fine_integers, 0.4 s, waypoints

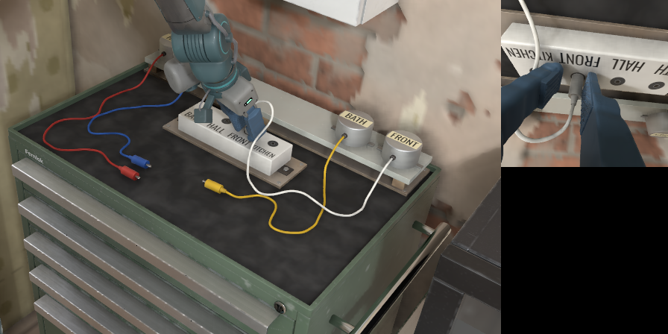R 748 11 62, 50 -2 -86, 16 98 8, 28. Base. Camera -123 -586 753, 67 44 -60, 60 -80 8
74791,1124,6229,2430,26021,406,2764,0,0,0

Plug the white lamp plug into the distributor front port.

72792,1349,9239,2462,26006,397,2763,12,-12,-1
